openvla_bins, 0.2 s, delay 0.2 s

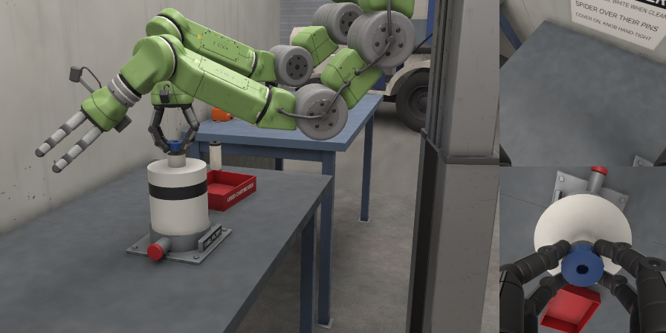R -170 -51 1164, 2 96 28, -100 1 3, 23, tips 19 -19 146, 18 19 147, -18 21 147, -18 -20 147. L -350 -31 940, -75 65 13, -8 -28 96, 126, tips 18 101 127, 18 -101 129, -18 -101 129, -18 101 129. Base. Camera 524, -1 -96 -28

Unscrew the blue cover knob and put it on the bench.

128 128 128 127 47 104 0 127 128 128 128 127 128 128 127 128 128 129 128 128 128 128 128 128 128 255 128 128 128 128 128 128 128 128 128 128 128 128 128 128 128
